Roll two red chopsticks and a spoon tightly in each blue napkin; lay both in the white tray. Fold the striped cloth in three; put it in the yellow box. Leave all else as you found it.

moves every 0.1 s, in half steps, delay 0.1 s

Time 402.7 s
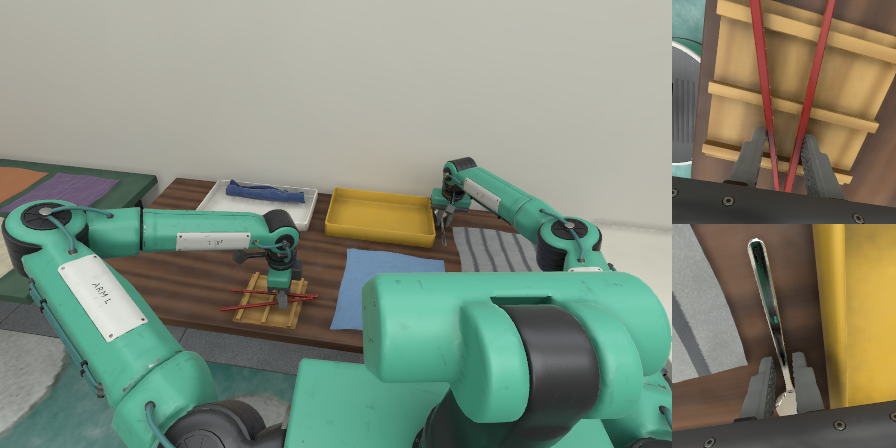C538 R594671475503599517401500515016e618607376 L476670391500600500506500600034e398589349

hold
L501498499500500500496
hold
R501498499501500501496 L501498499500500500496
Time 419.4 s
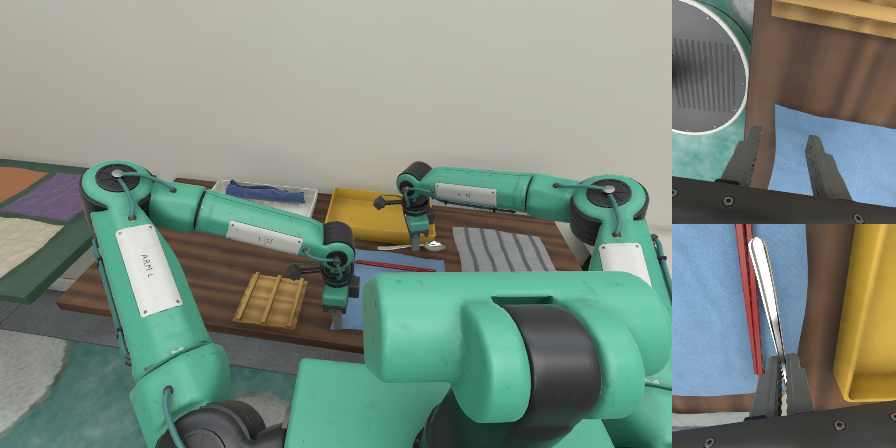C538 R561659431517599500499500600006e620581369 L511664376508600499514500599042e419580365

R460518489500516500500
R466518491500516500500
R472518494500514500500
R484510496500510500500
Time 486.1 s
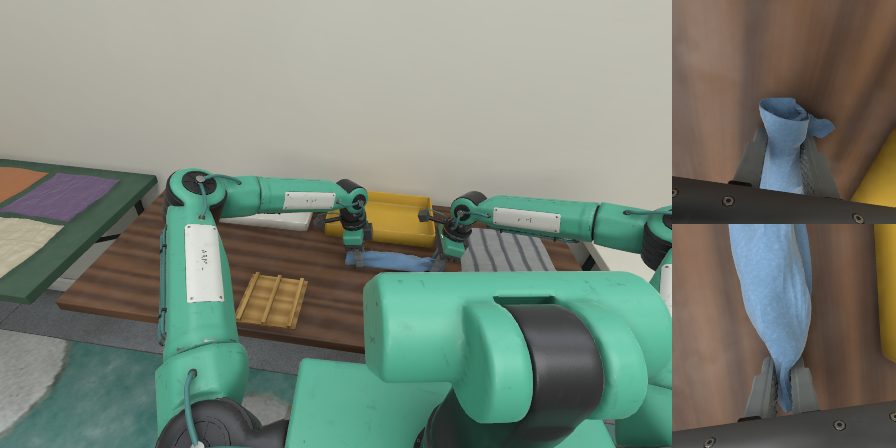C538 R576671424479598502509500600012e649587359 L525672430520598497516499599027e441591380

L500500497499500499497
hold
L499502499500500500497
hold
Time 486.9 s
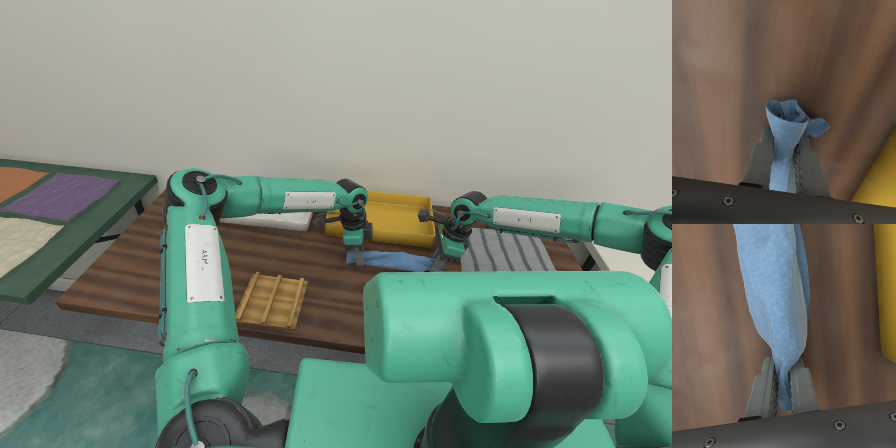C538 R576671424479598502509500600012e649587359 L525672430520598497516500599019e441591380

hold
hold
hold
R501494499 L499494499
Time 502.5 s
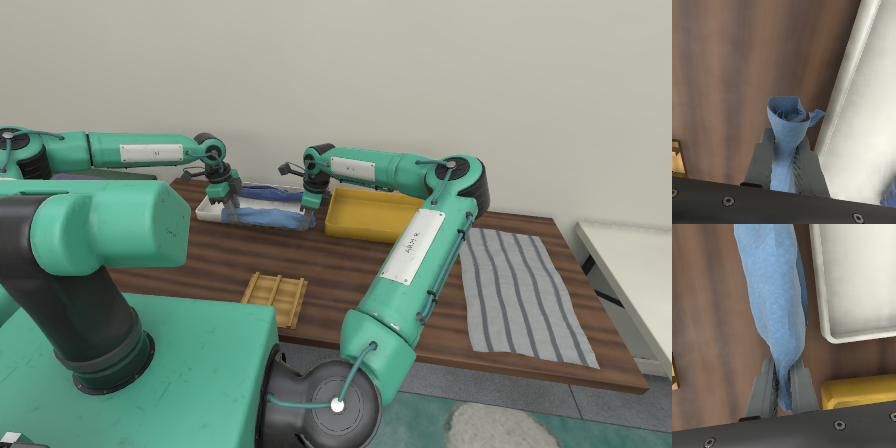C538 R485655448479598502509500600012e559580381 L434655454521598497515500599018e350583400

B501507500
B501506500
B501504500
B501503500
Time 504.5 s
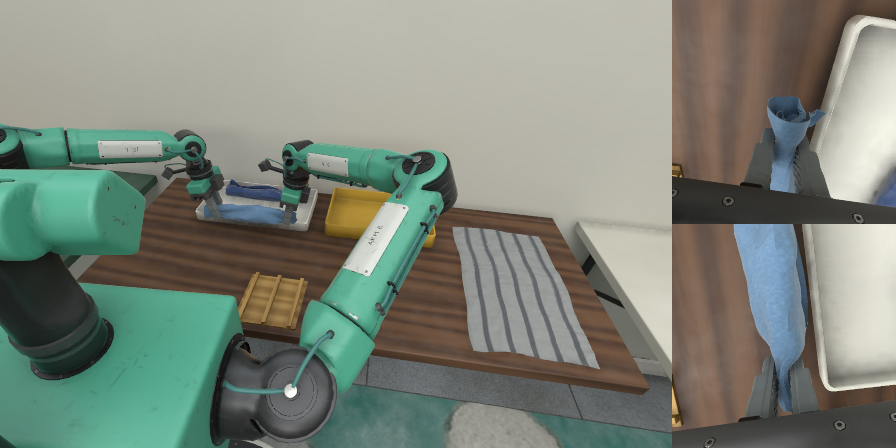C538 R471655452479598502508500600012e545580384 L421655457521598497515500599018e336583404

hold
hold
hold
hold
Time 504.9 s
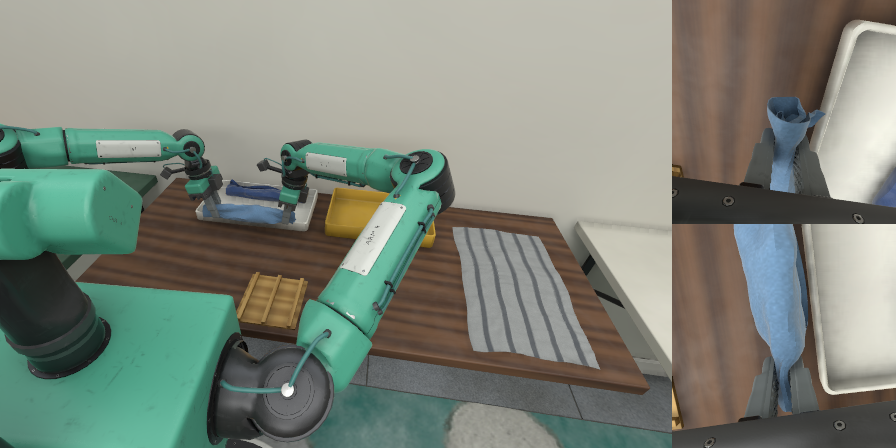C538 R471655452479598502508500600012e544580385 L420655458520598497515500599018e336583404

hold
hold
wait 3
R499498507 L497498508
R496498518499502499500 L497498520
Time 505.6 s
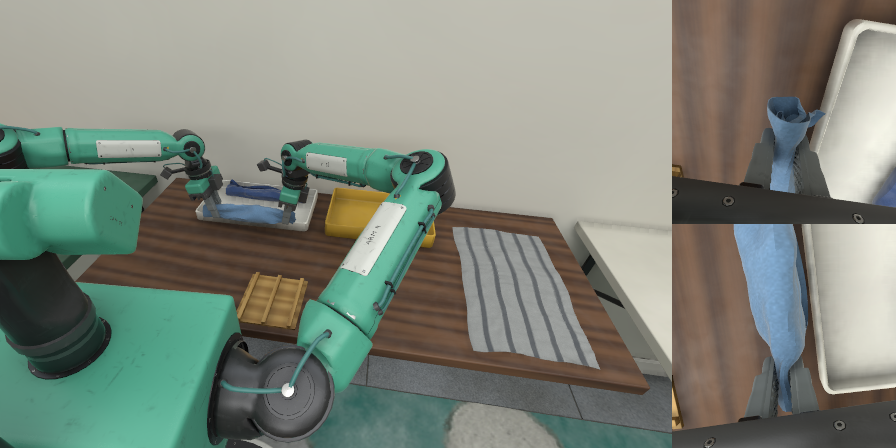C538 R471655452479598502509500600012e545580385 L420655458520598497515500599018e336583404

R496498524497502500500 L497498525497498500500
R496498524496502501500 L496500524
R496500524496502501500 L496500524496498501500
R496500524494502500500 L497500525493496501500
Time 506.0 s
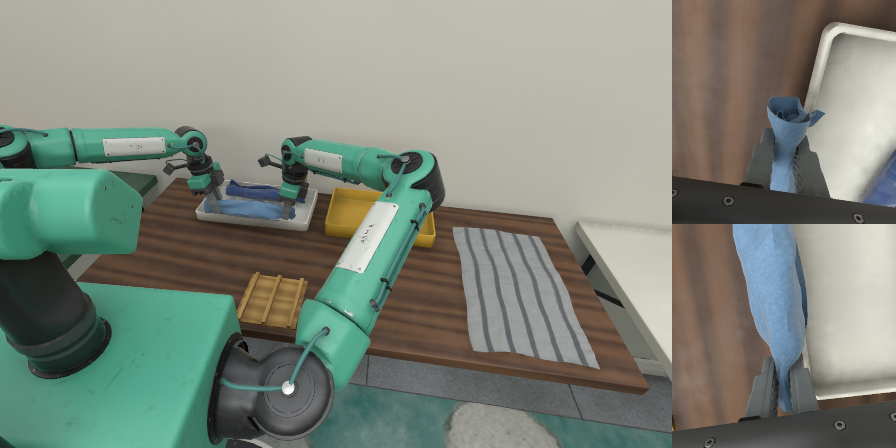C538 R470655458479598499510503599012e541581388 L419656464520598495514502599018e338585406

R496500524493502501500 L497500525493498501497
R496500524492500500500 L496500524493498501496
R496500524490500501500 L496502524490498501500
R496502524490502501500 L496502524487498501500
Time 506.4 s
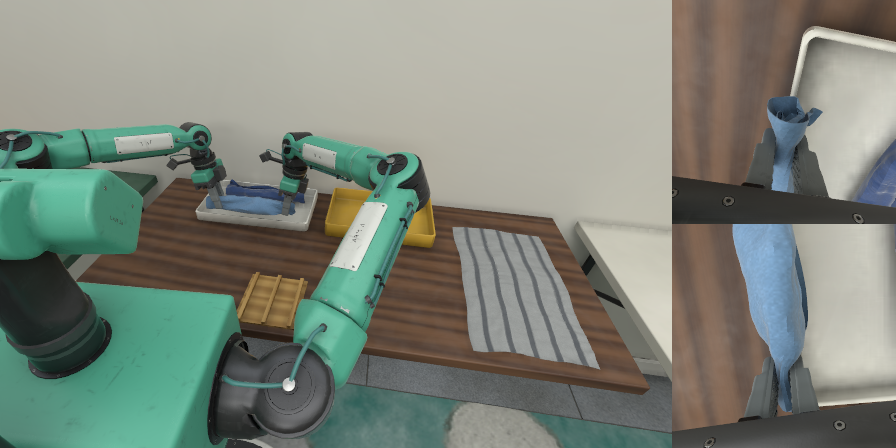C538 R469655464479597493511509599012e536585392 L418656470519597489512509599016e343588408

R497504523487502501500 L499504524487500501500
R499504521484500501500 L500506523487500501496
R497512520482500501500 L500512520483500503509
R497520517479500501500 L499518518479500504500
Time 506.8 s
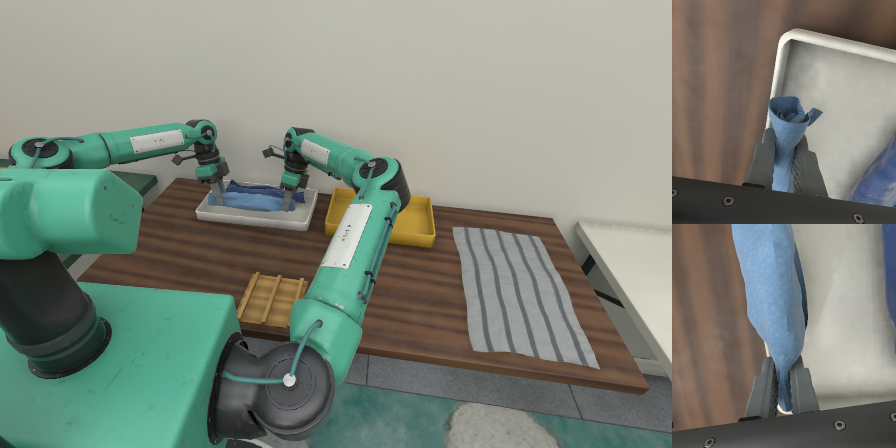C538 R469657469477596483511520597012e528590397 L418658475518596478511520597015e352593411

R497526514482500501500 L499526513482500501500
R497528508486500503500 L500528508487500501500
R497530503493500501500 L499528504493500501500
R500530503497500500500 L500528503496500501500
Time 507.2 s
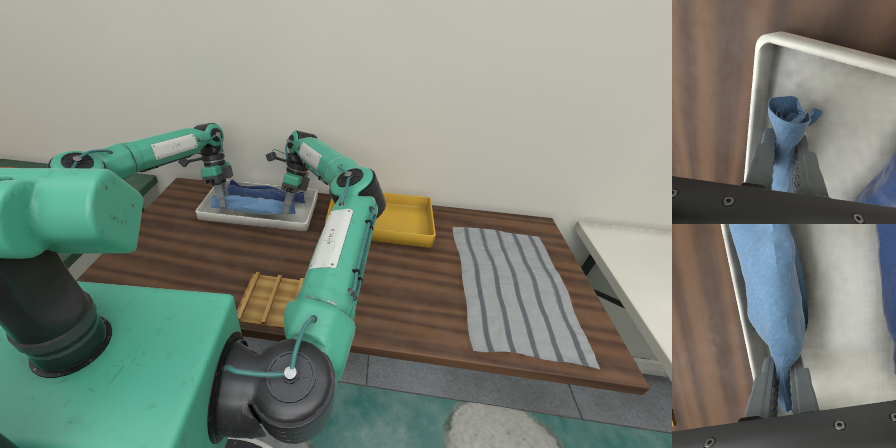C538 R468663473476592470511533594012e517599402 L418664479517592466511533594016e364602414

R500520506 L501522504500500500500
R503510511 L503512511
R501502518506500500500 L501502518504500499500
R501500524508500500500 L503500523507500499500
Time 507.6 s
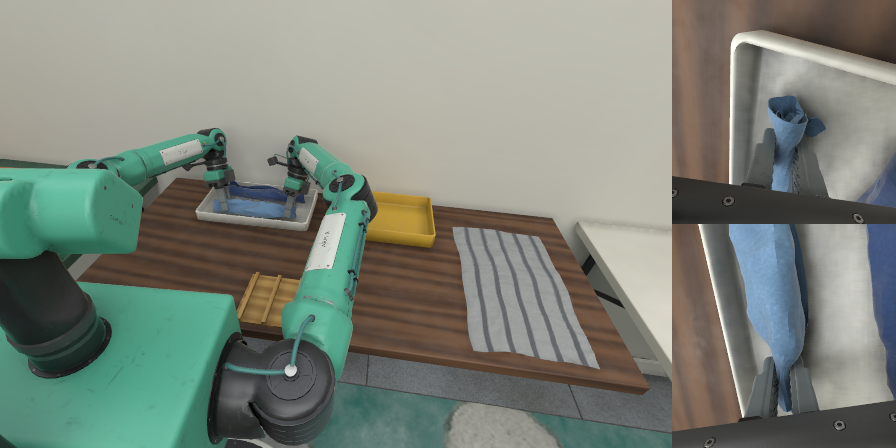C538 R468668475476592470511533594012e514604404 L418668481517592465511533594016e370607415

R503500523507500499500 L503498523508500500500
R503500520507500499500 L503500520508500500500
R501498518507500499500 L503500517507500499500
R501498516507500499500 L503498514507500499500
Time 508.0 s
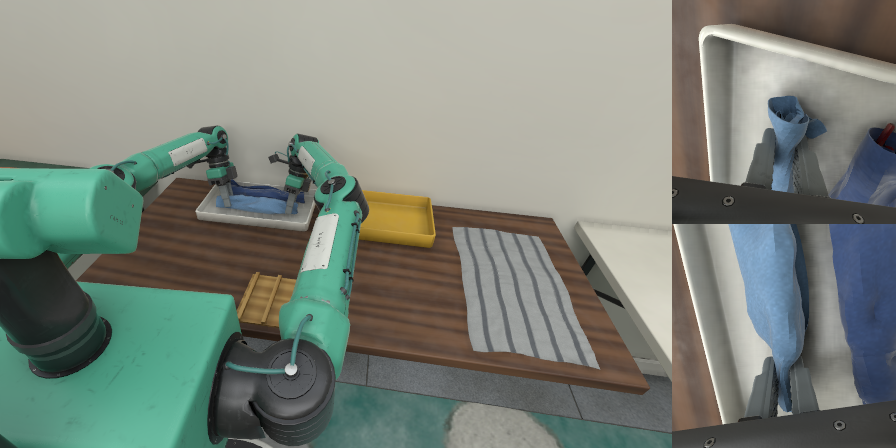C538 R469668481476594475511528595012e509606405 L418669487518594470511528595016e378610415

R501498507
hold
L497498492
hold
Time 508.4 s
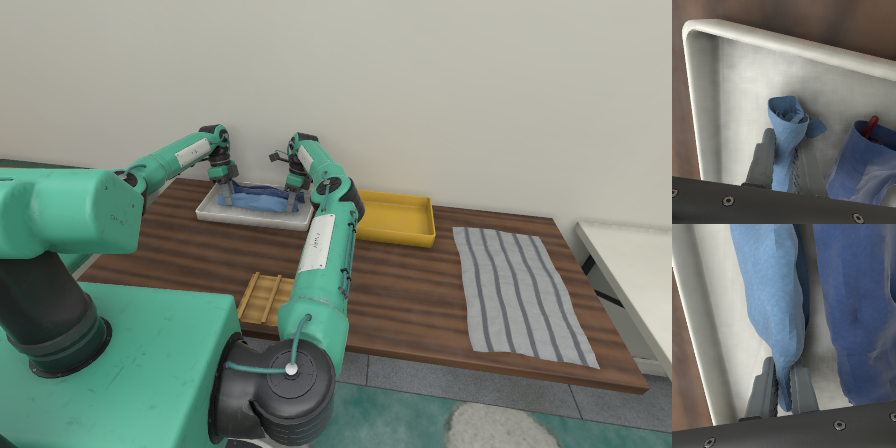C538 R469668483477595477511526596012e507606405 L419669489518594472511526596016e384612414

hold
hold
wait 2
R499498493
hold
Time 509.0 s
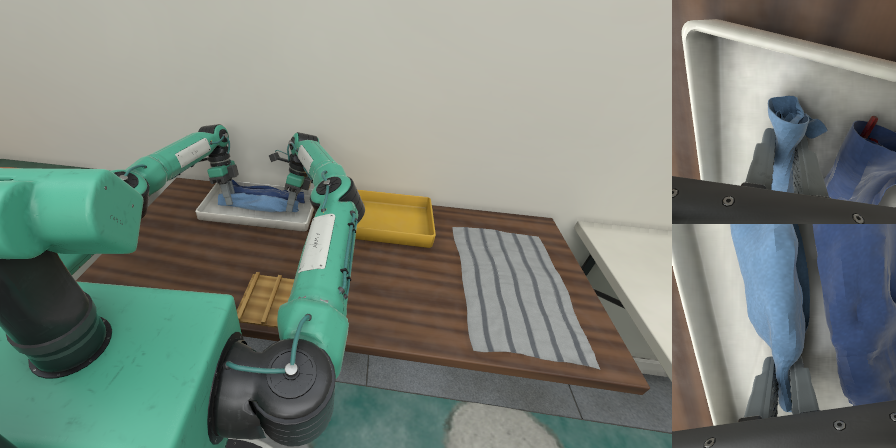C538 R469668483477595477511526596012e507606405 L419669489518594472511526596016e385613414

hold
hold
R500498500504500501500 L499500496506500500500
R501498504508500500500 L500500500508500500500
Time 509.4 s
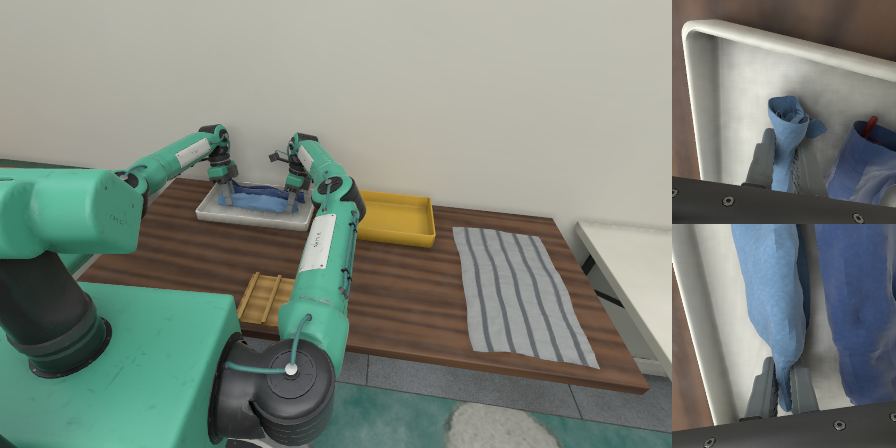C538 R469668483477595478511525596012e507606405 L419669489518595473511525596016e385613414

R500498506513500499500 L499498504511500497500
R500500508513500499500 L500500506514498497500
R500502508513500499500 L500500506514498497500
R500502506513500499500e506494500 L499500504511500497500
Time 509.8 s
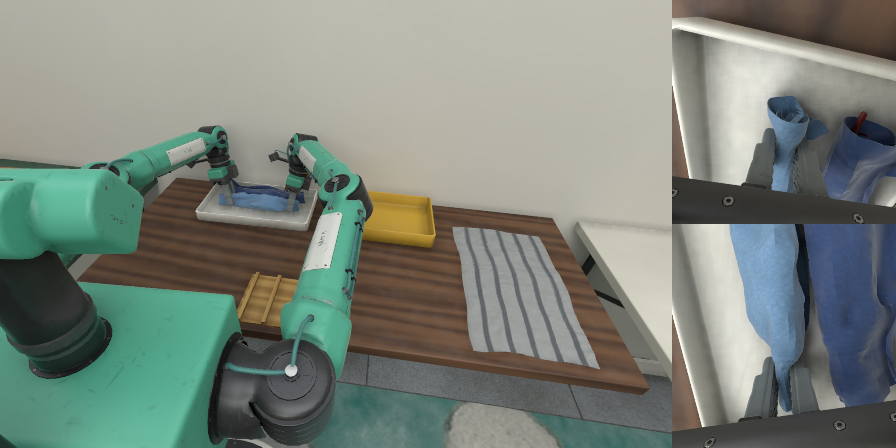C538 R470668485478596486512517598012e511604404 L419669491519597482511516598016e375608415

R501498501 L500500500507500499500
R501496499
L500498497
hold
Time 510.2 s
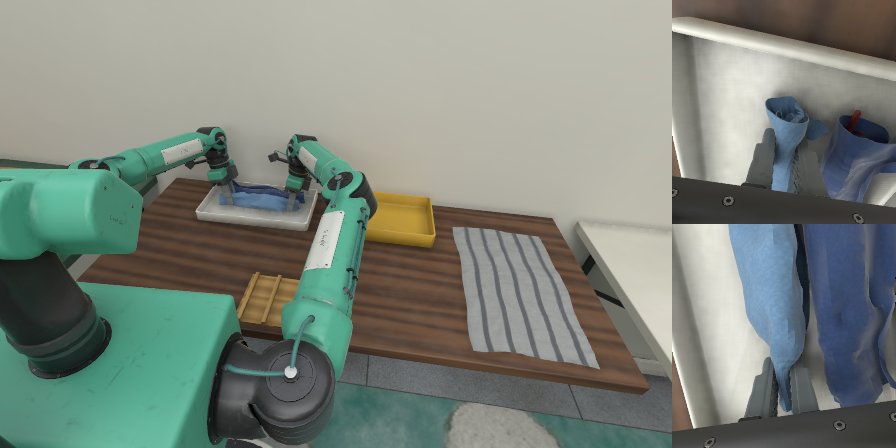C538 R470669486478597490512512599012e513602404 L419670492519597486511512599016e371607415

hold
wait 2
R500498497
L499498493
hold
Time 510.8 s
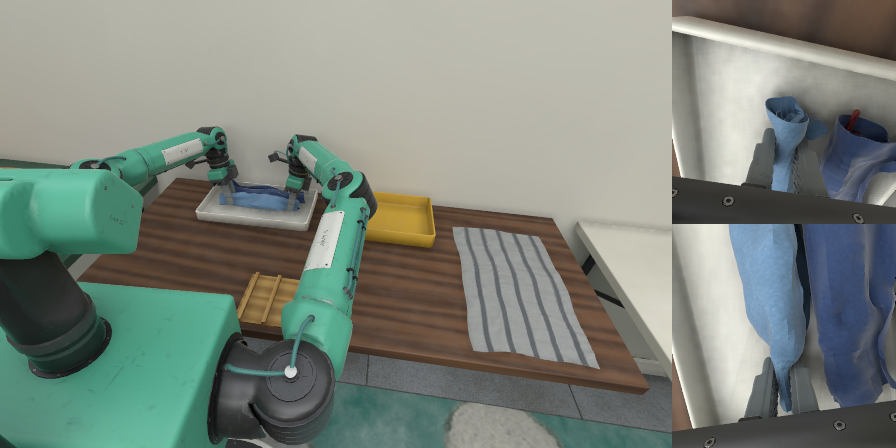C538 R470669486478597490512512599012e513602404 L419670493519597486511512599016e371607415

hold
hold
hold
R500498497503500500509 L500498497503500500510
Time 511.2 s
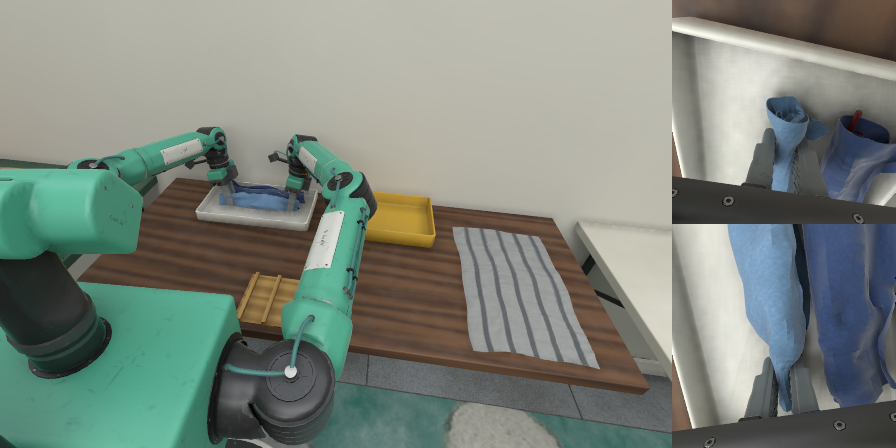C538 R470669486478597490512512599012e513602404 L419670492519597486511512599016e370606415

R500498500504500499520 L499498499506500500520
R501496499507500499500 L499498499506500500500
R499498496508500500512 L499498496507500499512
R500498494508500500500 L499496493510500499500e479484499
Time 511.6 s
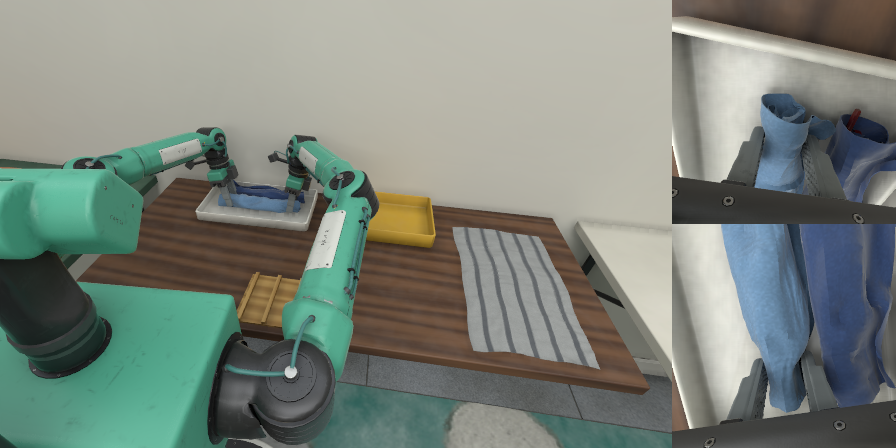C538 R470669486479597494512509599032e515601403 L419670493519597488511510599036e368605415

R500496492510500499511 L499496490510500499511
R500494489510500499500 L497496489510500499500
R499494487507500499506 L497494486507500499506
R499484487504500499500 L497484489504500499500
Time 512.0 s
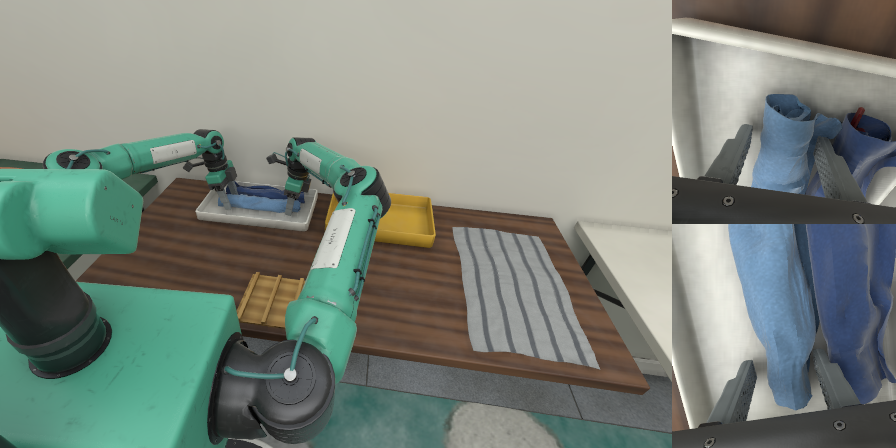C538 R470668485479598500512502599055e520597401 L419669491520598496512502599059e361601414

R499472490 L499472490
R499458493 L499456493
R500446494501500501500 L500446494501500501500
R501436496508500500500e504464490 L500438494508500500500
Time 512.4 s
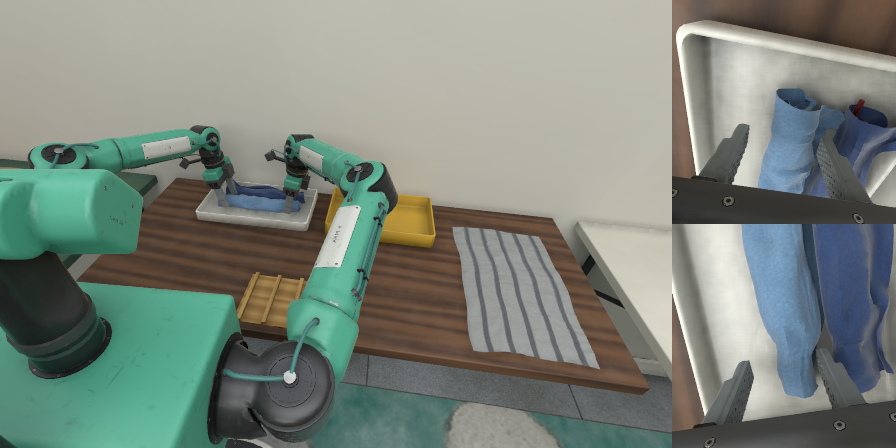C538 R469663484480598502512500599061e522593400 L419664490521598498512500599065e357596413

R500438494513500499503 L499436493513500499503
R499458496510500499500 L497458494510500499500
L500486497
R500500500
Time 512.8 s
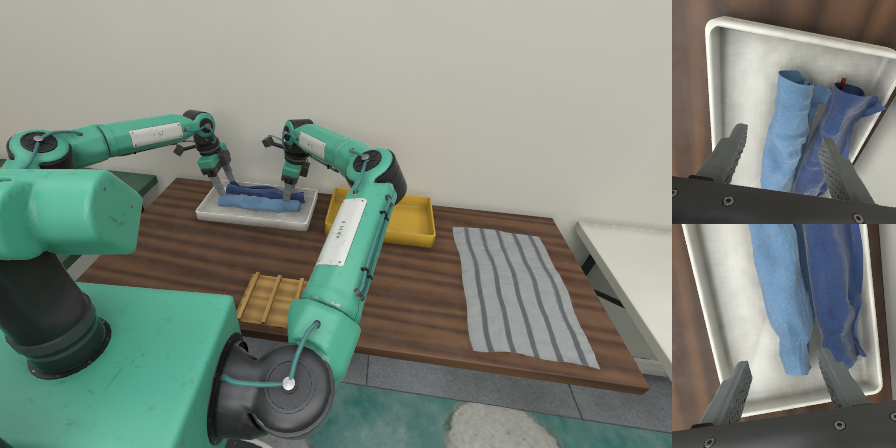C538 R469651483480598509512493599064e525585396 L419652489521598505512493599068e353589410

hold
hold
hold
hold
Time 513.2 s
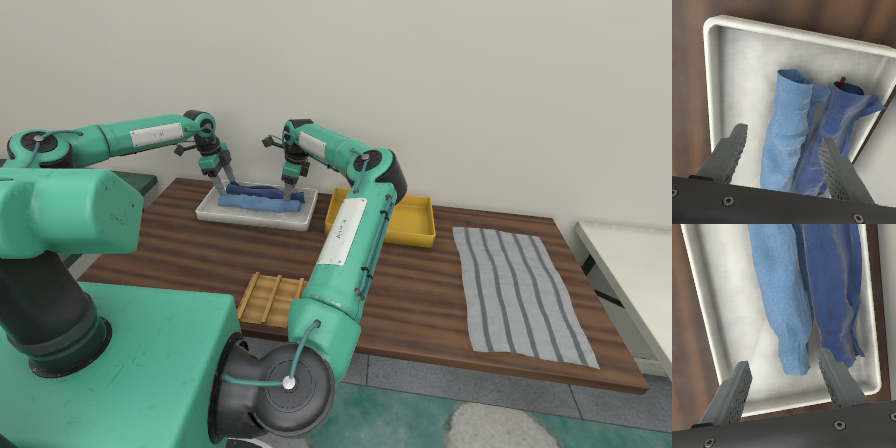C538 R469651483480598509512493599064e525585396 L419652489521598504512493599068e353589410

hold
R500500500 L500500500
R500498500 L500498500
L499498499
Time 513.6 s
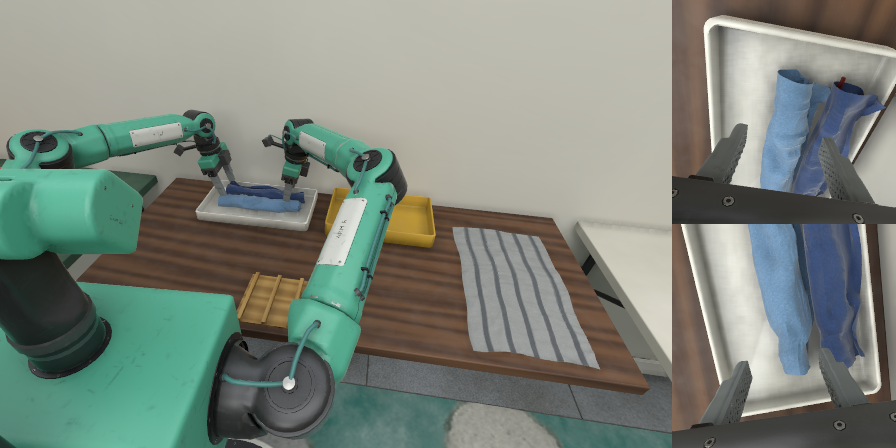C538 R470651483480598509512493599064e525585397 L419652489521598504512493599068e354589411

hold
hold
R497494463500500497469 L496494462499500501464
R496490428 L493490428
R496488411499500499500 L490486414500500503500e448462476
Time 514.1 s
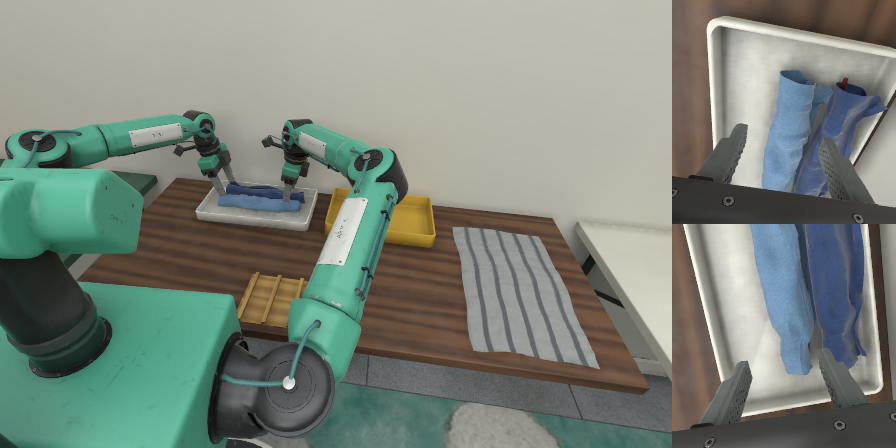C538 R469651481481598509512493599056e527584395 L419653487521598504512494599060e351588410

R497494412497500497500 L489492415499500504500
R499500417497500497500e531472472 L489500418
R497500418497500497500 L489502418497500503500
R497500415497502497500 L490498417497502503500
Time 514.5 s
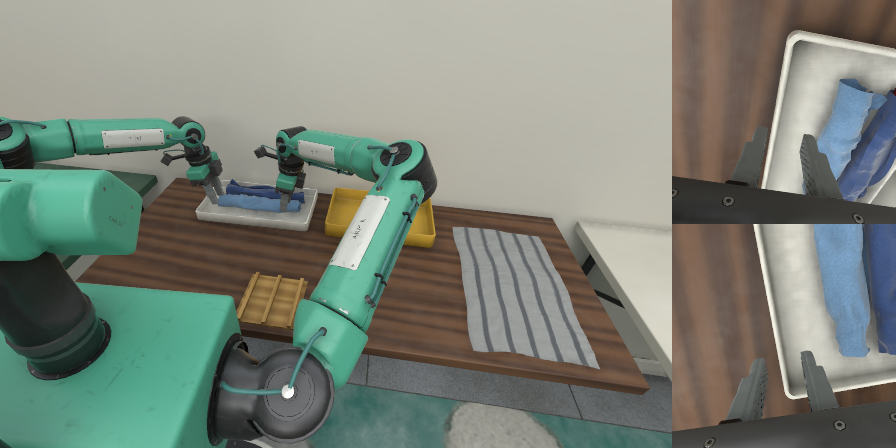C538 R469650462483598508512494599033e537576387 L417651468519598504512494599032e339579404

R497500415497502497500 L490498417497502503500
R497500415497500497500 L490502417497500503500e473478479
R497502415497500497500 L490502419499500504500
R497504415497500497500e516480476 L490502419499500504500
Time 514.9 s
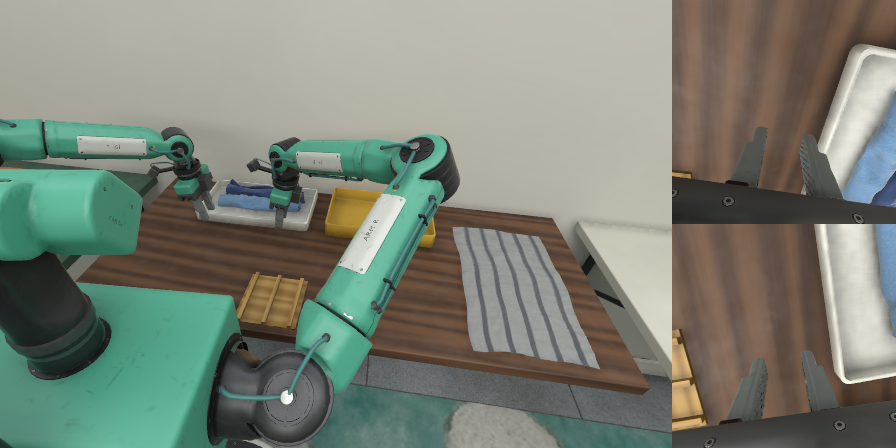C538 R468651443485599507512495599033e544570380 L415651450517599502513495599032e331574398

R497504418497500497500e513480476 L492502418497500503500
R496502417496500499500e514482477 L489502418497500503500
R497504415496500499500 L490504417497500503500
R497506415497500497500 L492504418499500504500
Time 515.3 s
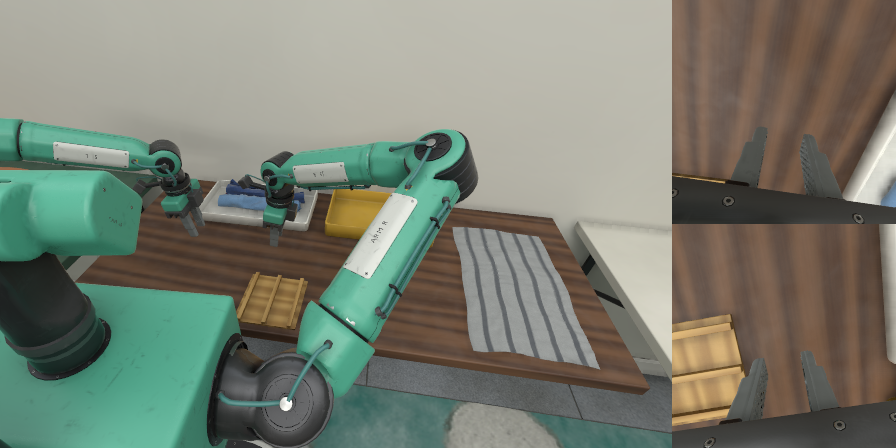C538 R467652425487599505512497599033e548565374 L413652432514599502513497599032e325569393

R496506417497502497500 L490506419499502504500
R497506418497502497500e504484482 L490506419497502503500e489486483
R497506418497500497500e501482482 L490506417497500503500
R496506417497500497500e500484486 L490506417497500503500
